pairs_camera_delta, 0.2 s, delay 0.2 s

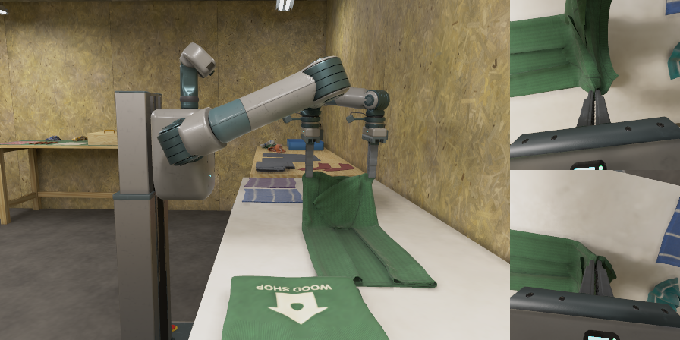R 193 13 1318, 0 98 19, 1 -19 98, 4. L 415 14 1313, 0 98 19, 1 -19 98, 4. Base. Camera 1206, 0 -99 -16

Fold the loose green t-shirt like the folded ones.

R: position x=-2 y=-31 z=-90 rotation rx=+1.8 ry=-0.1 rz=+0.3 grip=-4 | L: position x=-3 y=-31 z=-89 rotation rx=+2.0 ry=+0.0 rz=-0.2 grip=-4 | base forward=+0 left=+0 turn_left=+0.0
